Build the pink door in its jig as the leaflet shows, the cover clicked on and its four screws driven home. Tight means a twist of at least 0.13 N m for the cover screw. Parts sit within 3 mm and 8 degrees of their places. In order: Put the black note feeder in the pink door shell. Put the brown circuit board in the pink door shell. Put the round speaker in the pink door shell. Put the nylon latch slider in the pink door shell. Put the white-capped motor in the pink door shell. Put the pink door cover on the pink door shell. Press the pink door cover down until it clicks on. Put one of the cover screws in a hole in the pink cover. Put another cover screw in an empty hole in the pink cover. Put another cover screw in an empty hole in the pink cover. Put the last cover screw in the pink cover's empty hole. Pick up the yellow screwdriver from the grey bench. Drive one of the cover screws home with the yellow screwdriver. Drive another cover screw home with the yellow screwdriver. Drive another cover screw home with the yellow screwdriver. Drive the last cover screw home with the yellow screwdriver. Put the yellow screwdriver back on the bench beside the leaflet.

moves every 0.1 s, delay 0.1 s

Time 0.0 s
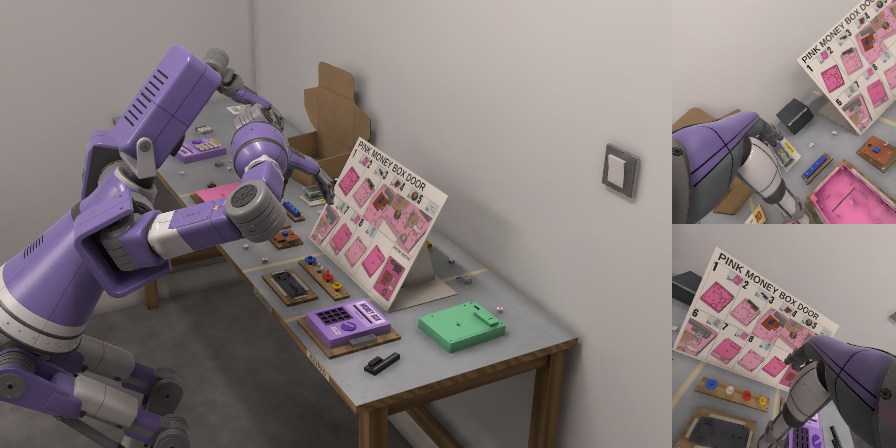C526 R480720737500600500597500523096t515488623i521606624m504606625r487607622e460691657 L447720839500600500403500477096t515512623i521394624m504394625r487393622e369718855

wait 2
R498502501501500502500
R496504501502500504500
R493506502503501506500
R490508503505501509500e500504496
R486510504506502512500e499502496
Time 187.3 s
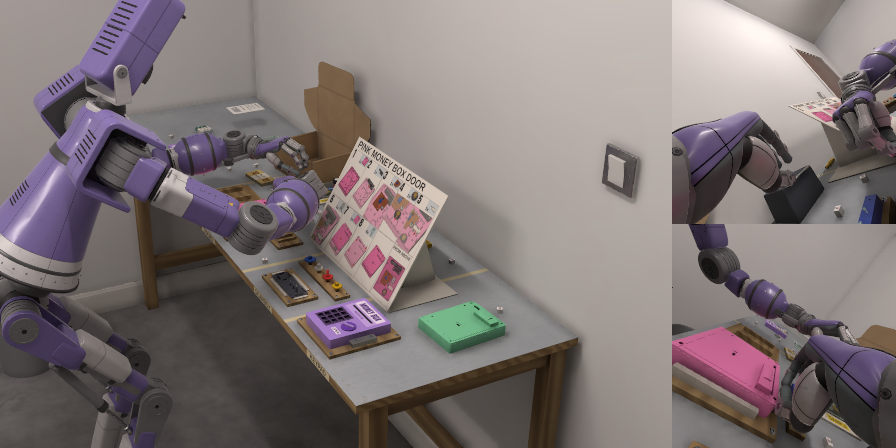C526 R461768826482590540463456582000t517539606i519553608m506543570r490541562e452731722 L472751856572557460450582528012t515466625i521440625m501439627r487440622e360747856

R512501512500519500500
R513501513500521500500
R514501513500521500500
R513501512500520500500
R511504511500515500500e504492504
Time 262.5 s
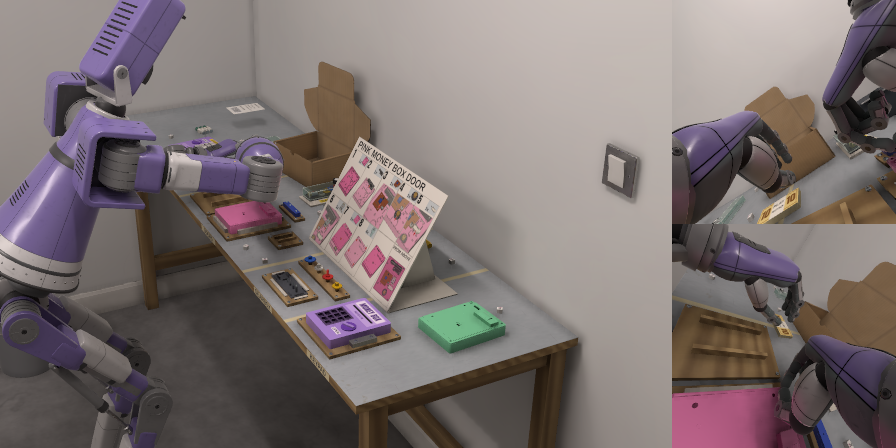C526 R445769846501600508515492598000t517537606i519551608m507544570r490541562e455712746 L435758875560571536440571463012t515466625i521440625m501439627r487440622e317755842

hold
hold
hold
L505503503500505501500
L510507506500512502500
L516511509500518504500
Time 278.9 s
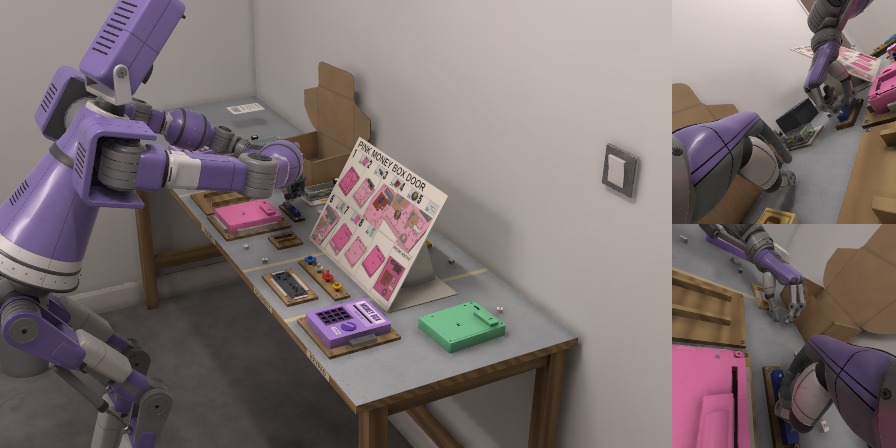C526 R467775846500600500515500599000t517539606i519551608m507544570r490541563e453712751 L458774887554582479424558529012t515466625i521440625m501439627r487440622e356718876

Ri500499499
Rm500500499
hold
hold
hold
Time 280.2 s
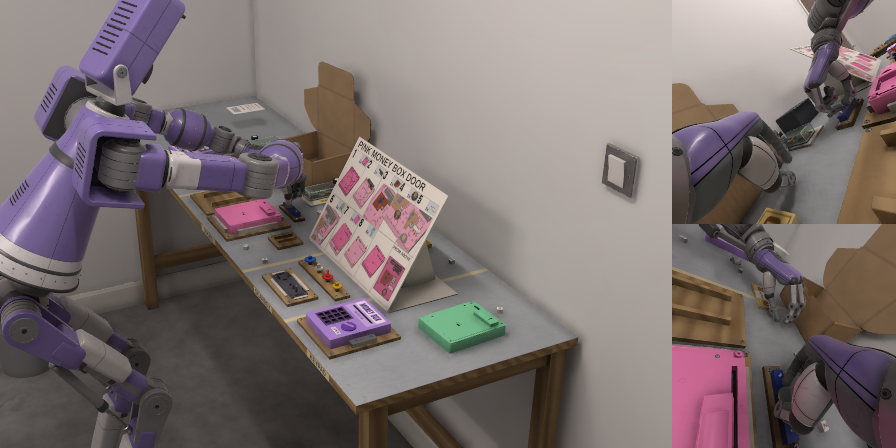C526 R467775846500600500515500599000t517537606i519557607m507544571r490541565e453712751 L458774887554582479424558529012t515466625i521440625m501439627r487440622e356718876

Rm499500502
Rm500500502
hold
Rm500500501
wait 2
R501500500
hold
R502499500
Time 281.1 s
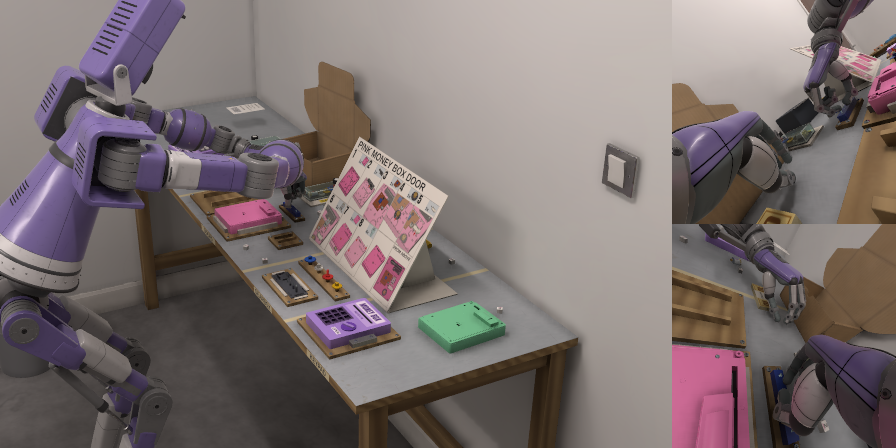C526 R467775846500600500515500599001t517535606i518559608m506543574r490541566e453712751 L458774887554582479424558529012t515466625i521440625m501439627r487440622e356718876

hold
R502500500
hold
hold
hold
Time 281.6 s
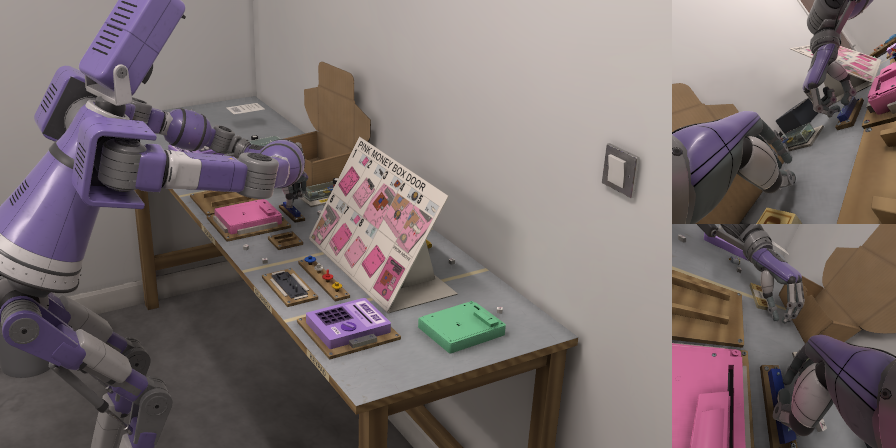C526 R468775846500600500515500599001t517535606i518559608m506543574r490541566e453712751 L458774887554582479424558529012t515466625i521440625m501439627r487440622e356718876

R499500500
R499500501
hold
R499500501
hold
hold
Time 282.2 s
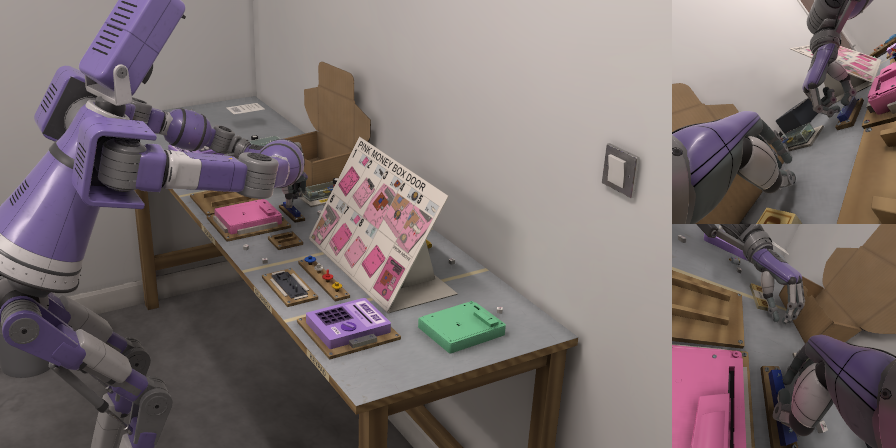C526 R468775847500600500515500599001t517535606i518559608m506543574r490541566e452712751 L458774887554582479424558529012t515466625i521440625m501439627r487440622e356718876

hold
R500501500
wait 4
Rt500504500i500495500
hold
hold
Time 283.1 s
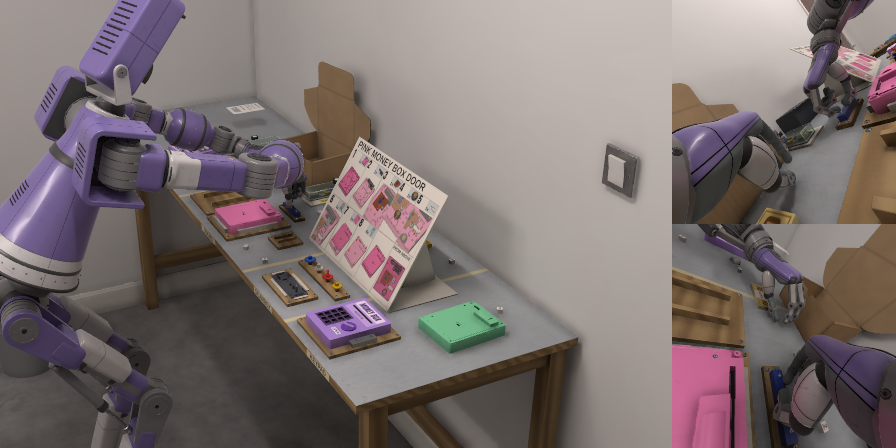C526 R468775847500600500515500599000t517536606i518558608m506543574r490541566e452712751 L458774887554582479424558529012t515466625i521440625m501439627r487440622e356718876

Rt500502501i501495500
Rt500499500i500499499m500500499
Rm500500497r500500498
Rt500501499i500498499r500500497
Rm500500497
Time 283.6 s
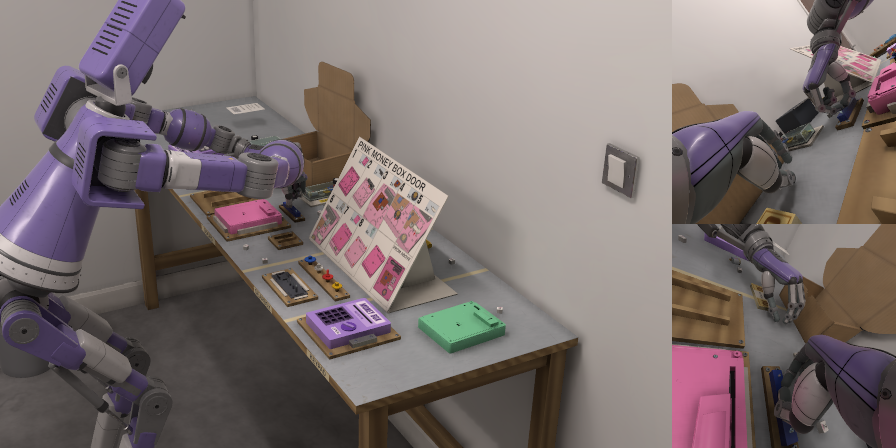C526 R468775847500600500515500599000t517537606i519553607m506543573r490541565e452712751 L458774887554582479424558529012t515466625i521440625m501439627r487440622e356718876

Rr500500498
Rm500500498
hold
hold
hold
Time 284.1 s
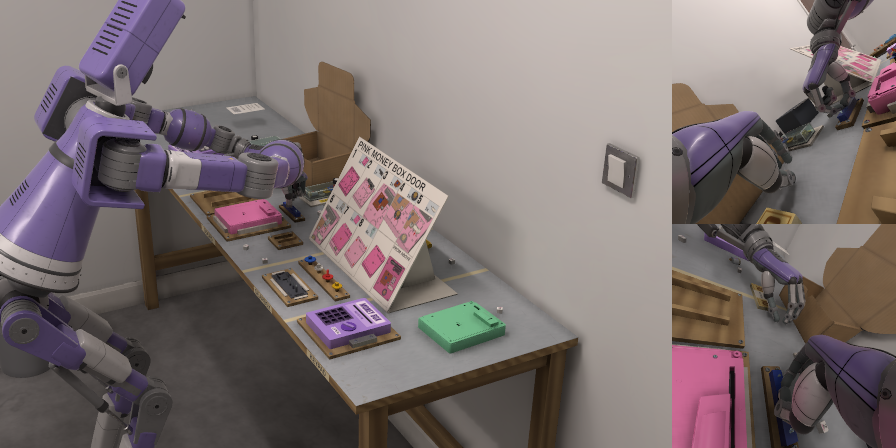C526 R468775847500600500515500599000t517538606i519552608m506543569r490541562e452712751 L458774887554582479424558529012t515466625i521440625m501439627r487440622e356718876

hold
hold
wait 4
R500500499
hold
hold
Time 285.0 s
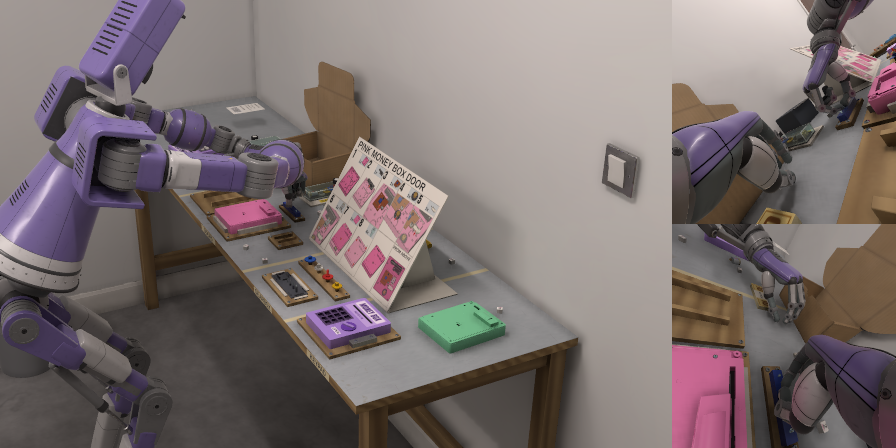C526 R467775847500600500515500599000t517538606i519552608m506543569r490541562e452712751 L458774887554582479424558529012t515466625i521440625m501439627r487440622e356718876

hold
hold
hold
hold
R500500499
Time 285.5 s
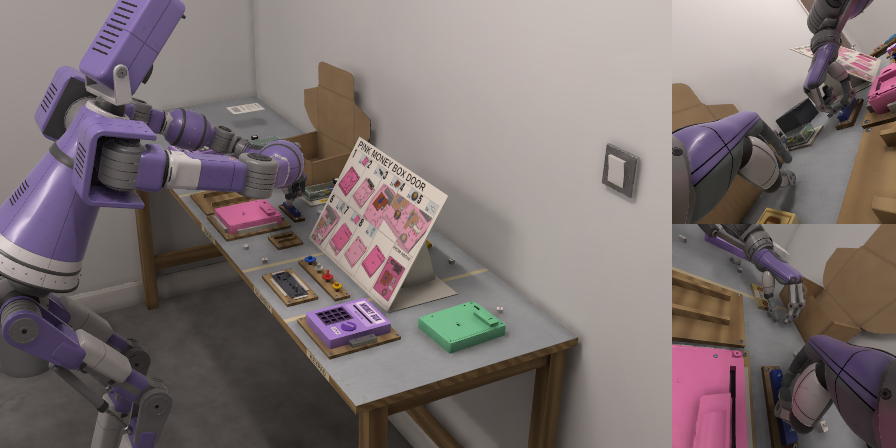C526 R468775847500600500515500599000t517538606i519552608m506543569r490541562e452712751 L458774887554582479424558529012t515466625i521440625m501439627r487440622e356718876

hold
hold
hold
R500499500
hold
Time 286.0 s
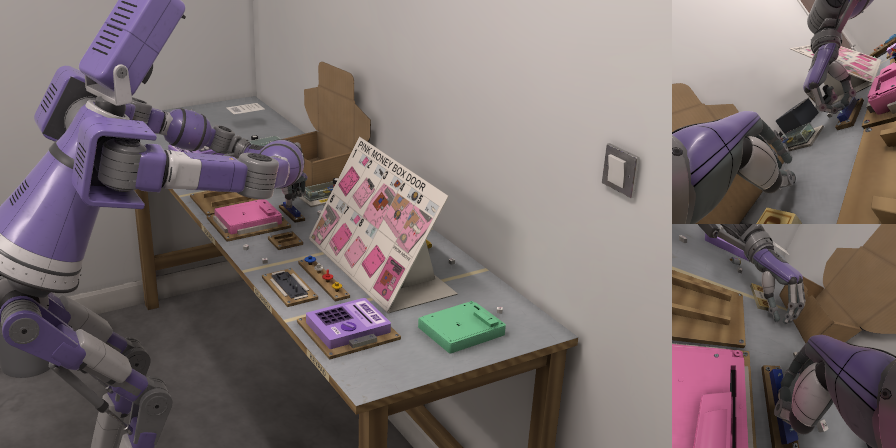C526 R467775846500600500515500599000t517538606i519552608m506543569r490541562e453712751 L458774887554582479424558529012t515466625i521440625m501439627r487440622e356718876

R500498500
R500498500i500498499r500500499
R500497500
R500497500
R500497500
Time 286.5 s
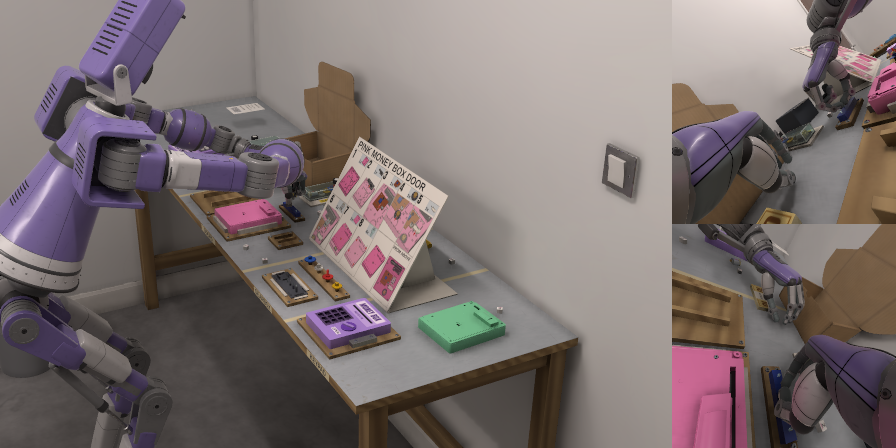C526 R467774846500600500515500599000t517538606i519552608m506543569r490541561e453711750 L458774887554582479424558529012t515466625i521440625m501439627r487440622e356718876

R500498500
hold
hold
R500496500
R500491499
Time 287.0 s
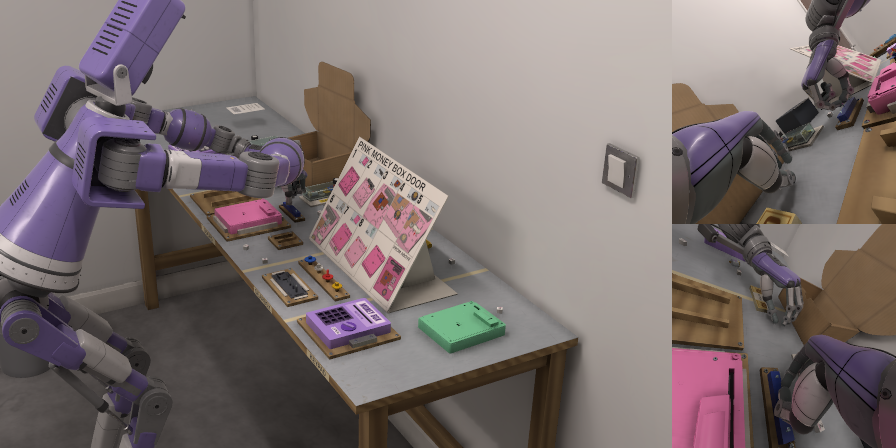C526 R467773846500600500515500599000t517538606i519552608m506543569r490541561e453711750 L458774887554582479424558529012t515466625i521440625m501439627r487440622e356718876

R499487495
R496487488500498500500
R491490475500492500500
R488495464501486500500
R488499464502485501500
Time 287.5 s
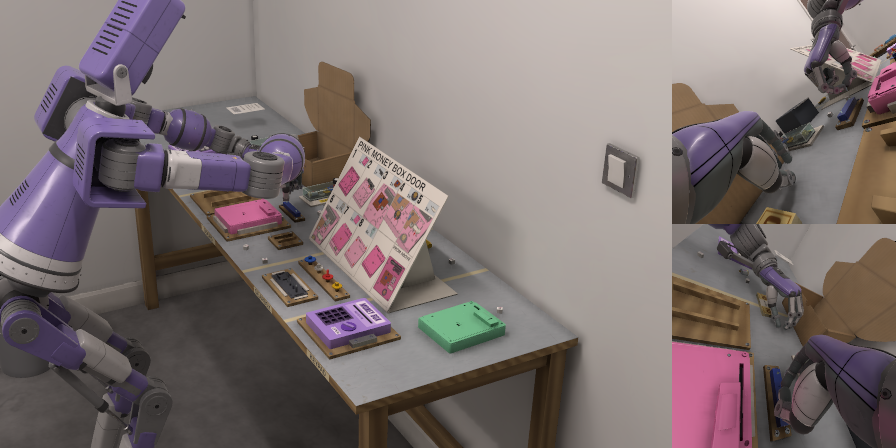C526 R464767837501600501505499600000t517538606i519552608m506543569r490541561e458708739 L458774887554582479424558529012t515466625i521440625m501439627r487440622e356718876

R490501469501487501500e507500469
R493504479500491501500
R495506486500494500500
R497505493500496500500
hold
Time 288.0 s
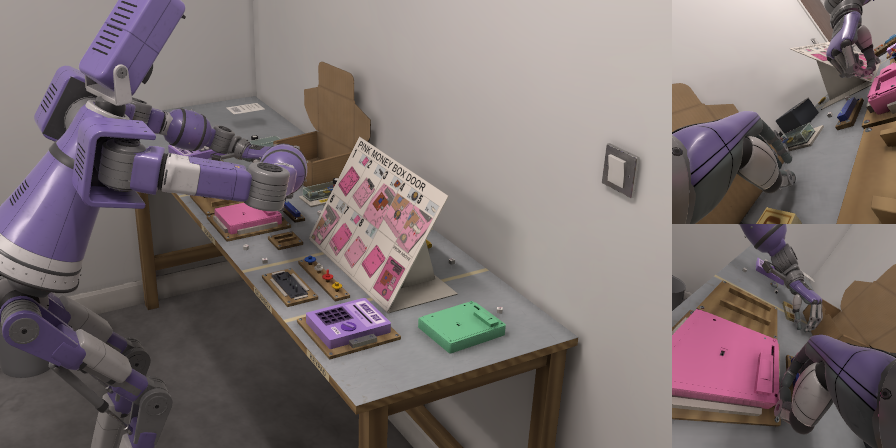C526 R461769826500600502489498599000t517538606i519552608m506543569r490541561e460709728 L458774887554582479424558529012t515466625i521440625m501439627r487440622e356718876

R500501500500500501500
hold
L500499498500499500500
L500494488500496500500
L499487476500491499500
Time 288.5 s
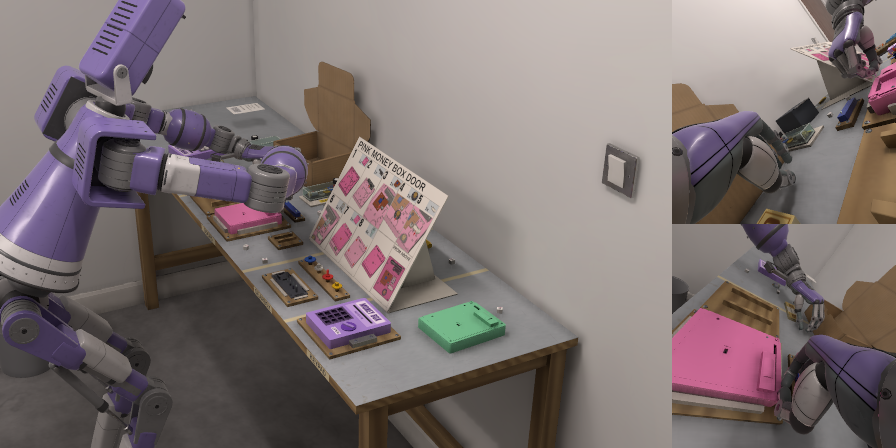C526 R461769826499600502489497599000t517538606i519552608m506543569r490541561e460710728 L458773887554582480423558528012t515466625i521440625m501439627r487440622e355718877

L499480464500486498500
L499474454500483497500
L499472449499482497500
L498473451499482498500
L498478460500485498500
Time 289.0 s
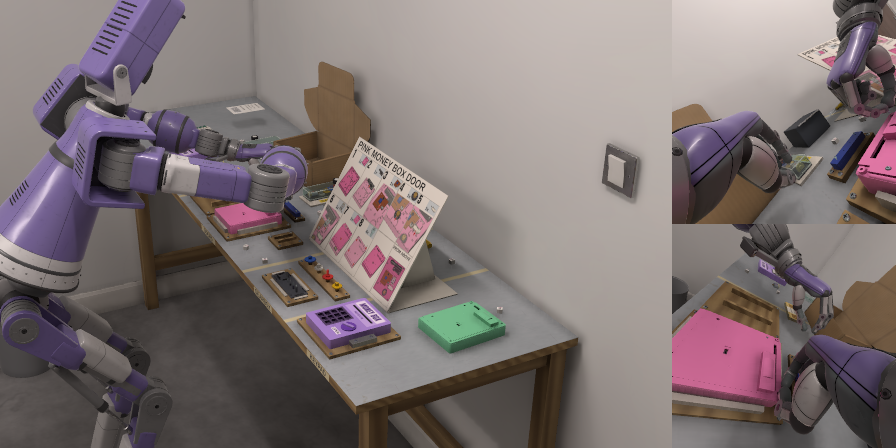C526 R461769826499600502489497599000t517538606i519552608m506543569r490541561e460710729 L458761866560580496420560506012t515466625i521440625m501439627r487440622e340717878

L499485472500490498500
L500492485500495499500
hold
hold
hold
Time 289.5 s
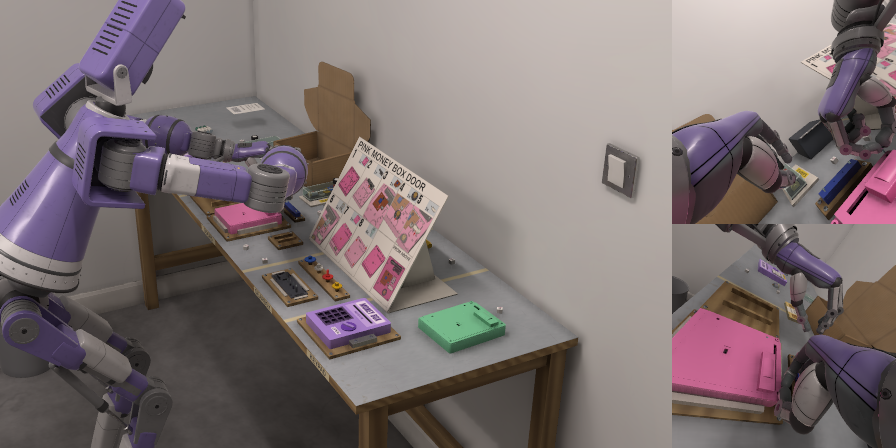C526 R461769826499600502489497599000t517538606i519552608m506543569r490541561e460710729 L457756856561579504421561495012t515466625i521440625m501439627r487440622e338723876

R500501500
R500502500
R500504500
R500504500
R500503500
R500502500
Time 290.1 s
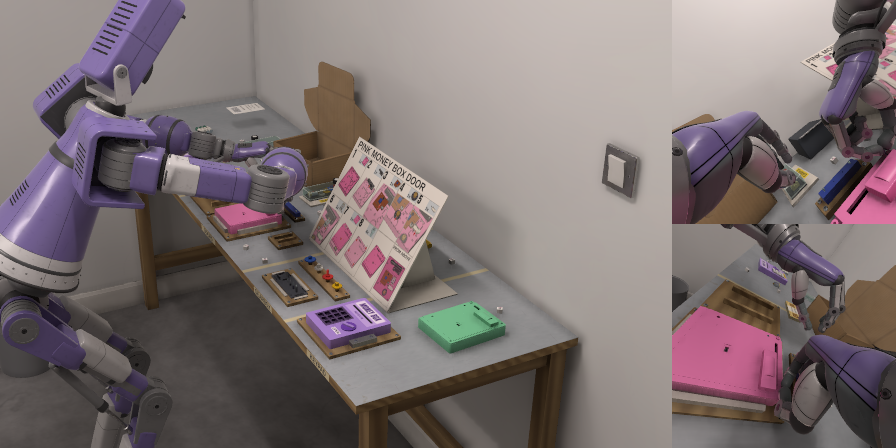C526 R461771826499600502489498599000t517538606i519552608m506543569r490541561e460711729 L457756856561579504421561496012t515466625i521440625m501439627r487440622e338723876

hold
hold
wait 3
R499501500
R499501499
hold
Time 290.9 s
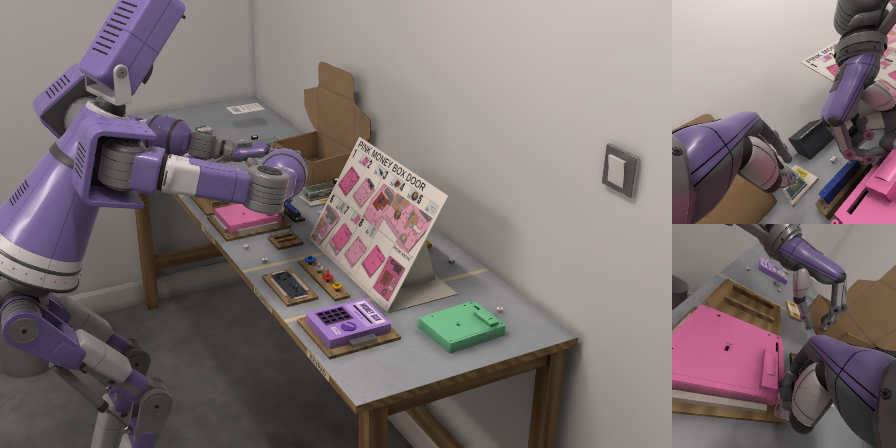C526 R461771826500600502489497599000t517538606i519552608m506543569r490541561e459711729 L457756856561579504421562496012t515466625i521440625m501439627r487440622e338723876

hold
hold
hold
hold
hold
R501500501
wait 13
R499501500
hold
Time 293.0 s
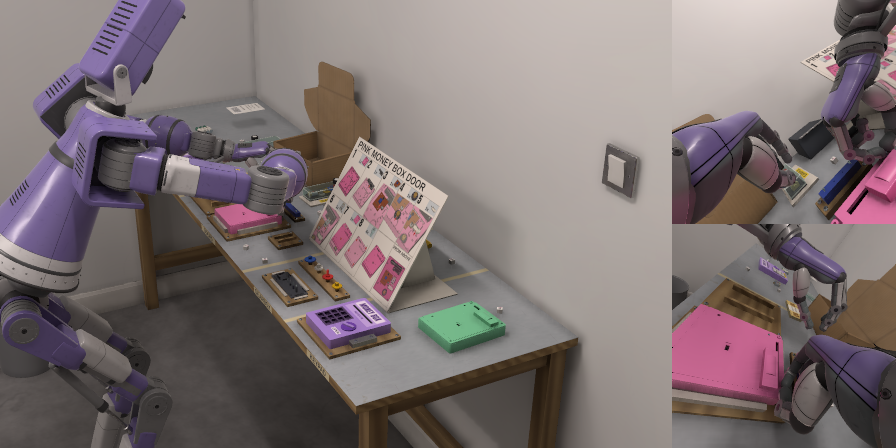C526 R461771826500600502489497599000t517538606i519552608m506543569r490541561e459711729 L457756856561579504421561496012t515466625i521440625m501439627r487440622e338723876

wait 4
R501500499
R501501499
hold
hold
hold
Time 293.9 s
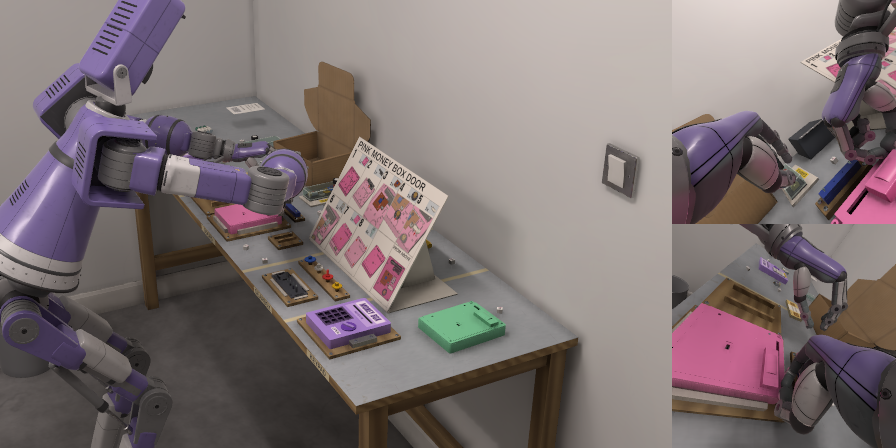C526 R461772826499600503489497599000t517538606i519552608m506543569r490541561e459711728 L457756856561579504421562496012t515466625i521440625m501439627r487440622e338723876

hold
hold
R500500500
hold
R500499501
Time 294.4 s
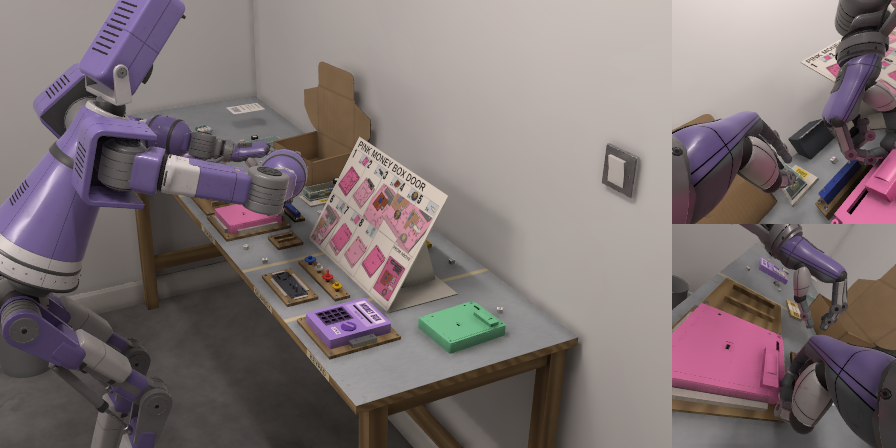C526 R461772826499600502489498599000t517538606i519552608m506543569r490541561e459711728 L457756856561579504421561496012t515466625i521440625m501439627r487440622e338723876

hold
hold
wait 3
R500501500
hold
hold
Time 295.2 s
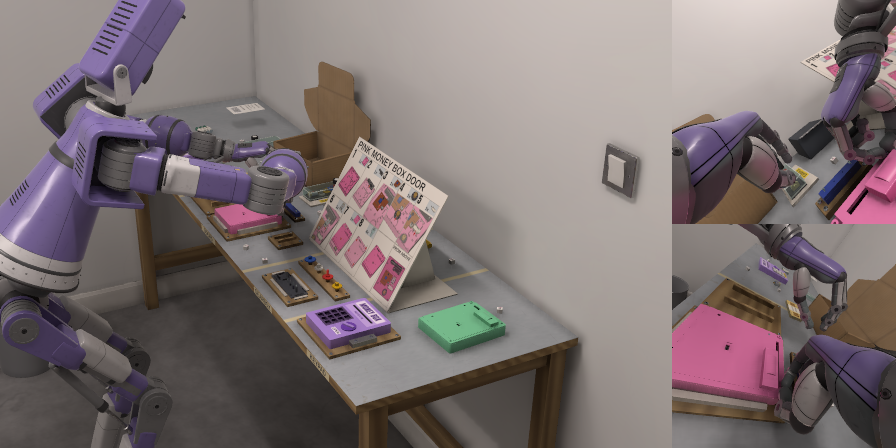C526 R461772826500600502489497599000t517538606i519552608m506543569r490541561e459711729 L457756856561579504421561496012t515466625i521440625m501439627r487440622e338723876

hold
hold
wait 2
R499501500
hold
hold
